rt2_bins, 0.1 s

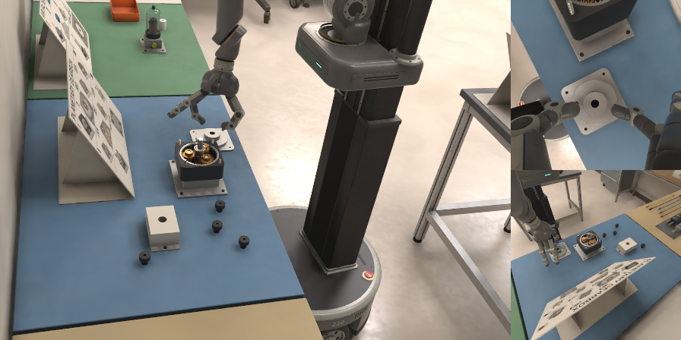R 400 -63 57, 18 24 -95, 81 -58 1, 49, tips 0 -37 159, 30 125 157, 0 35 160, -30 125 156. Base. Camera 960 1364 1044, -37 -72 -59, -92 37 12

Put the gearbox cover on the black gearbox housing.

0 128 128 122 128 128 128 173 128 128 128 128 128 128 128 128 128 128 128 128 128 128 128
